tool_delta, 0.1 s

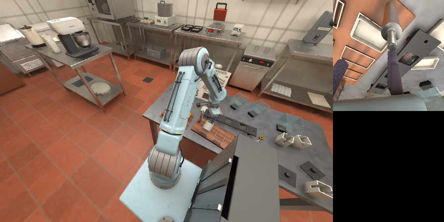R 313 642 526, 0 100 0, -16 1 99, 70. Base. Camera 777, 0 76 65, 100 0 0

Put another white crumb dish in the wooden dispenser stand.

R488515486500500529500 B500500500
